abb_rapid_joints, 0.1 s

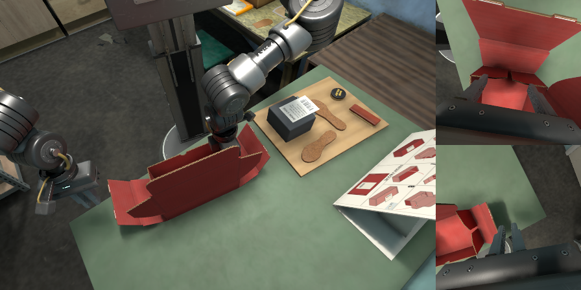R joints 99 47 -123 104 -58 -8 -34, 521 -366 156, 15 -1 -99, -2 -100 1, 14. L joints 79 0 -106 81 -72 -8 83, 484 11 85, 1 0 -100, 100 3 1, 84. Torso joints 837. Base. Camera 832 -104 727, -52 14 -84, 34 94 -5
T_ROB_R: MoveAbsJ [98.8,47.2,-123.5,104.2,-57.9,-8.0,-34.3], vmax, fine, tool0;
T_ROB_R: g_MoveTo 14.0;
T_ROB_L: MoveAbsJ [79.3,-0.2,-106.1,80.7,-72.5,-8.2,83.2], vmax, fine, tool0;
T_ROB_L: g_MoveTo 84.3;
Set_torso [836.6];
Set_base [0.0,0.0,0.0];

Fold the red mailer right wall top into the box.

T_ROB_R: MoveAbsJ [93.1,46.6,-124.1,100.0,-52.9,-10.5,-40.4], vmax, fine, tool0;
T_ROB_L: MoveAbsJ [78.9,-0.3,-106.4,80.0,-72.0,-8.3,82.6], vmax, fine, tool0;
T_ROB_L: g_MoveTo 84.0;
